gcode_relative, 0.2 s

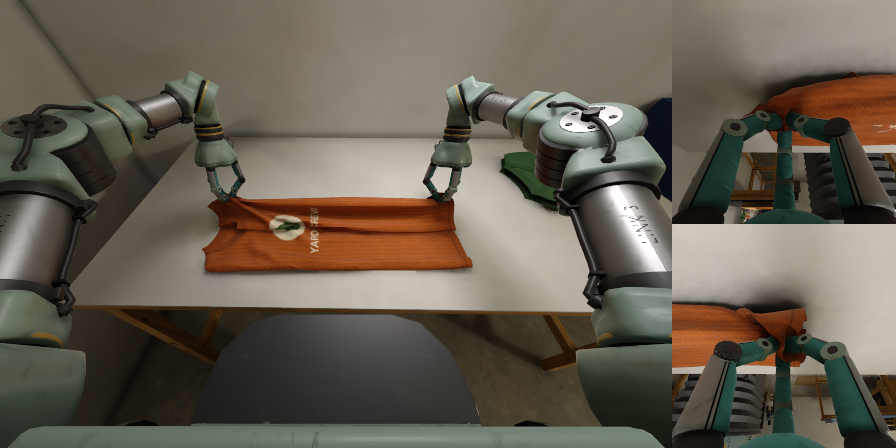R 580 -292 877, -36 0 -93, -47 -86 18, 4, tips 0 -12 144, 8 3 142, -8 3 143. L 576 298 885, -29 0 -96, 48 -87 -14, 3, tips 0 11 144, 8 -5 143, -8 -4 143. Base. Head 0 48. Camera 106 0 1300, 67 0 -75, 0 -100 0

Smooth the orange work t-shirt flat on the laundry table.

T1 G91 G1 X7.9 Y0.1 Z-0.7 A0.1 B-1.6 C0.1 S6.5
T2 G91 G1 X6.9 Y0.1 Z-0.1 A-0.1 B-1.1 C0.0 S8.5
